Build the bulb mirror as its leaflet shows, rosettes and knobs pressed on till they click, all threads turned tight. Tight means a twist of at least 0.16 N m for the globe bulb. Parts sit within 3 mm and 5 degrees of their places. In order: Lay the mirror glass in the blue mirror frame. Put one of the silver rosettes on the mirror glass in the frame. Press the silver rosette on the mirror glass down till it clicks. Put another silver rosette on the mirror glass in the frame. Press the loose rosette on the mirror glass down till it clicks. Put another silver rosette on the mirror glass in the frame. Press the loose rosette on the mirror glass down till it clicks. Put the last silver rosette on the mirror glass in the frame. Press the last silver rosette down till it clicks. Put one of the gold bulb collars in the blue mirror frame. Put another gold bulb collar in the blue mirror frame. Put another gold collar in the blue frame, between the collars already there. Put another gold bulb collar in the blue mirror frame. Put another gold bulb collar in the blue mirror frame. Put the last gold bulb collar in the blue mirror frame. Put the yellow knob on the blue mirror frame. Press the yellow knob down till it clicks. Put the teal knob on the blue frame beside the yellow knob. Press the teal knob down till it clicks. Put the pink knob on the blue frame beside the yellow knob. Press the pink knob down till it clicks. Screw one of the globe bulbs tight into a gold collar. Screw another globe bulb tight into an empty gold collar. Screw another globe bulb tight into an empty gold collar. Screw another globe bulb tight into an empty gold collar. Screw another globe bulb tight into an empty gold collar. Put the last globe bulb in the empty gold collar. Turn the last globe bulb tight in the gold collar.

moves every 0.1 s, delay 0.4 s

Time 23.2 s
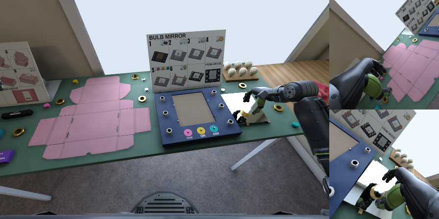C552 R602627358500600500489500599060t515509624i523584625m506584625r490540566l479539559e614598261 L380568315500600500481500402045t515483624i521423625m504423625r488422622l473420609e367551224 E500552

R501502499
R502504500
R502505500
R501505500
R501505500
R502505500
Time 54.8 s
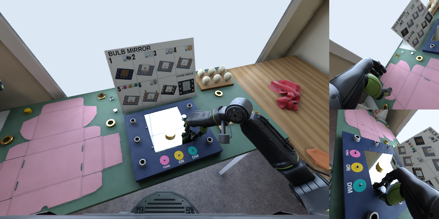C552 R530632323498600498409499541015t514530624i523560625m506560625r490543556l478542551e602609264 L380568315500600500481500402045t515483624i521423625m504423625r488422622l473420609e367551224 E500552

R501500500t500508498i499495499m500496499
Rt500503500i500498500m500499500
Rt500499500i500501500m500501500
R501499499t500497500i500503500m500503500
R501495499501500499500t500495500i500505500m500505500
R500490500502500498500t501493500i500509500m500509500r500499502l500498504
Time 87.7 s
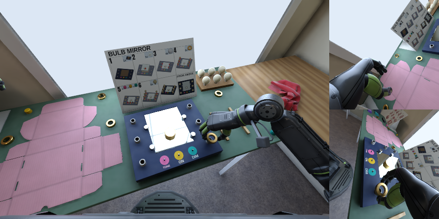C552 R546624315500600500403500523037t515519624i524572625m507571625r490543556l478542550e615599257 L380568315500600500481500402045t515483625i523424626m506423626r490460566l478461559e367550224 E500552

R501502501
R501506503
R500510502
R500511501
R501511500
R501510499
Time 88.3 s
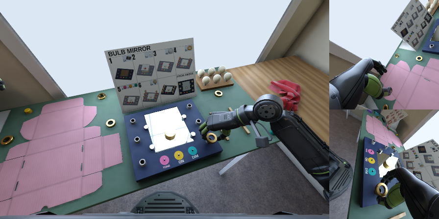C552 R546625315500600500403500523037t515519624i524572625m507571625r490543556l478542550e615600257 L380568315500600500481500402045t515483625i523424626m506423626r490460566l478461559e367550224 E500552

R501508499
R501506500
hold
hold
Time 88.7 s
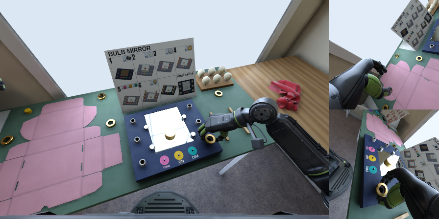C552 R546629316500600500403500523037t515519624i524572625m507571625r490543556l478542550e614601256 L380568315500600500481500402045t515483625i523424626m506423626r490460566l478461559e367550224 E500552

hold
Rt501505499i499497499m500498499
R501500500t500501500i500499500m500499500
Rt500498500i500502500m500502500
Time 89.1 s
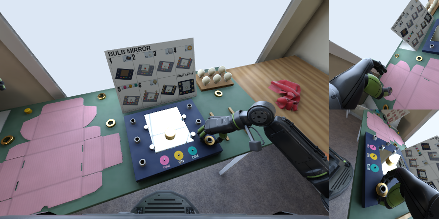C552 R546632316500600500403500523037t515519624i524572625m507571625r490543556l478542550e614602255 L380568315500600500481500402045t515483625i523424626m506423626r490460566l478461559e367550224 E500552

Rt500496500i500504500m500505500
R500497500t500493500i500509500m500510500r500499502l500499501
R501493500r500500504l501498505
R501487501500501500500t500497500m500505500r500499504l500499504
R503483504500503500500t500501500i500501500r500497504l501498504
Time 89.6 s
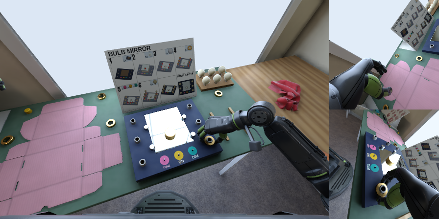C552 R546632316500600500403500523039t515518624i524572625m507572625r490543556l478542550e614602255 L380568315500600500481500402045t515483625i523424626m506423626r490460566l478461559e367550224 E500552

R507485515500511500500t500501500r500497504l501499504
R511489526500520500500r500499504l501499504
R515494536500527500500r500500504l500501503
R518499541500532500500r500500502l500500502e491507508
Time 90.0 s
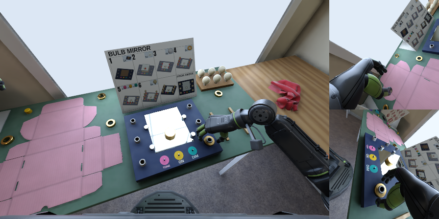C552 R546630316500600500403500523054t515512624i524581625m507581625r490543559l478540554e614601256 L380568315500600500481500402045t515483625i523424626m506423626r490460566l478461559e367550224 E500552

R518500543501534500500r500500502e488510510
R518500544501534500500e486509514
R518500544501534499500
R518501543500534499500
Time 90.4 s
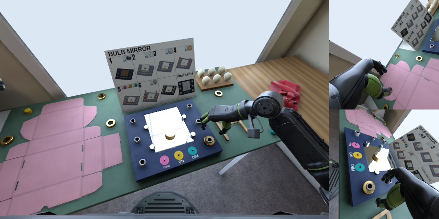C552 R550625326500600500412500548054t515513624i524581625m507581625r490540564l479539558e613600259 L380568315500600500481500402045t515483625i523424626m506423626r490460566l478461559e367550224 E500552

R518500544501534499500
R519500544501534499500
R518500543501534499500
R518500543500534499500
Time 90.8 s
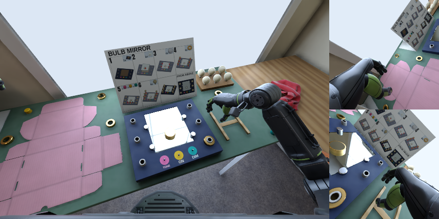C552 R558625345500600500447500585054t515513624i524581625m507581625r490540566l479539560e607604265 L380568315500600500481500402045t515483625i523424626m506423626r490460566l478461559e367550225 E500552

R518500544500534499500
R518500543501533499500
R518500541501532499500
R517502538501530499500
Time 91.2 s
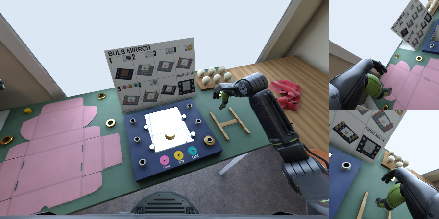C552 R565625365500600500496500600054t515513624i524581625m507581625r490540566l479539560e597605276 L380568315500600500481500402045t515483625i523424626m506423626r490460566l478461559e367550224 E500552

R513510529501524499500
R509517519501516499500
R505516509500508499500
R502510502
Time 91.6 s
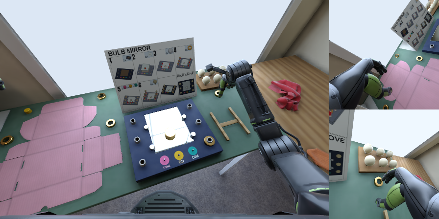C552 R573625383499600499544501590054t515513624i524581625m507581625r490540566l479539560e584601291 L380568315500600500481500402045t515483625i523424626m506423626r490460566l478461559e367550224 E500552

R501504499
hold
hold
hold
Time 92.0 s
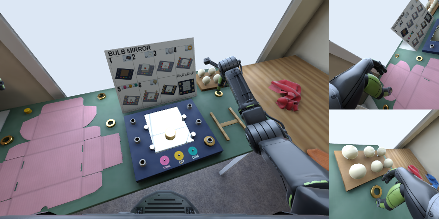C552 R577631393500600499566501575054t515513624i524581625m507581625r490540566l479539560e575595299 L380568315500600500481500402045t515483625i523424626m506423626r490460566l478461559e367550224 E500552

hold
R500504499
R499510499
R499515499
R500517499t500506500i500494500m500494500
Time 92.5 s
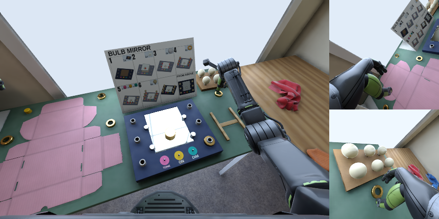C552 R577632393500600500566500575054t515513624i524581625m507581625r490540566l479539560e575595299 L380568315500600500481500402045t515483625i523424626m506423626r490460566l478461559e367550224 E500552

R501513499t500502500i500499500m500499500
R501507499t500507500i499497500m500497500r500500499l500500499
R501501499t500504500i500495500m500495500r500500499l501500500
Ri500495500r500500501
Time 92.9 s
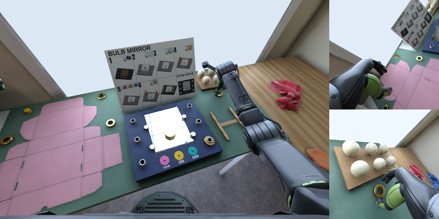C552 R576636393500600499566500575054t515513624i524581625m507581625r490540566l479539560e574596299 L380568315500600500481500402045t515483625i523424626m506423626r490460566l478461559e367550224 E500552

Rt500503500i500495500m500495500r500500501
Rt500499500i500499500m500499500
Rt500506499i500498499m500497499r500500499l500500499
Rt501511498i499496499m500495498r500500497l500500498
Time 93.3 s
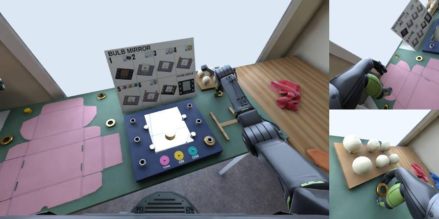C552 R576640393500600500566500575042t515519624i524576626m507576625r490540565l479539559e574597298 L380568315500600500481500402045t515483625i523424626m506423626r490460566l478461559e367550224 E500552

Rt501514497i499494499m499493498l500500497
Rt501513498r500500497
Rt501513498i500494499m500492498r500500497l501501497
Rr500500497
Rr500500497l501501498
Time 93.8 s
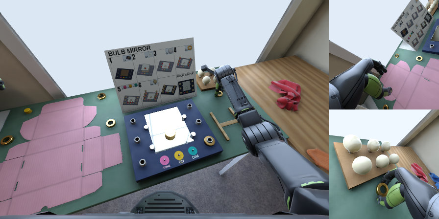C552 R576640393500600500566500575038t515520624i524573625m507574625r490540564l479539558e574597298 L380568315500600500481500402045t515483625i523424626m506423626r490460566l478461559e367550224 E500552

R500494498i499494499r500500497l500500498
R498486497
R489479492501499500500t500513497r500501497l500500498
R479477485501497500500t500511498i499496500m499493499l500501498
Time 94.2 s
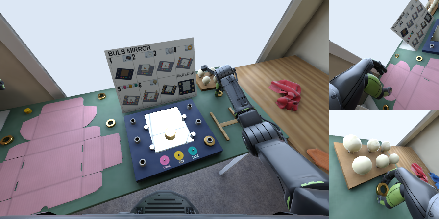C552 R576640393500600500566500575037t515521624i524573625m507574625r490540561l479540555e574597298 L380568315500600500481500402045t515483625i523424626m506423626r490460566l478461559e367550224 E500552

R468480477500496500500t500510499m499494499
R460482472499495501500t500511498m500493498r499501499
R455483469499494501500t500513498i500494499l500501499e494511491
R455482469500494500500t500514497m500492498r500501499
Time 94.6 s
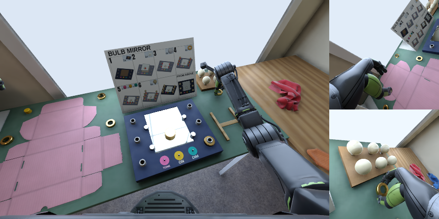C552 R573634390500600500565499576037t515521624i524572625m507574625r490540558l479540553e574598297 L380568315500600500481500402045t515483625i523424626m506423626r490460566l478461559e367550224 E500552

R455482469500494500500r500502499
R455483469499495500500e489504499
R458485471499495500500t501513497e494499503
R464489475499495501500e492500503
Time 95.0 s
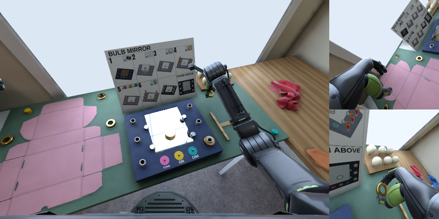C552 R555627378500600500559500581037t515521624i524572625m507573625r490541557l478541551e573604293 L380568315500600500481500402045t515483625i523424626m506423626r490460566l478461559e367550224 E500552

R474501482
R483512488499498500500t502511498i499496499m500493498
R493512494t501509498i499497499m500494498
R499507498
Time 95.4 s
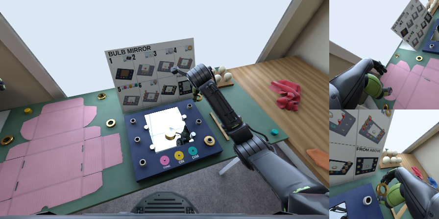C552 R537620366501600501552499585037t514521624i524572625m506574625r490543556l478542551e569606292 L380568315500600500481500402045t515483625i523424626m506423626r490460566l478461559e367550224 E500552

R501503499
Rm500495499
hold
hold
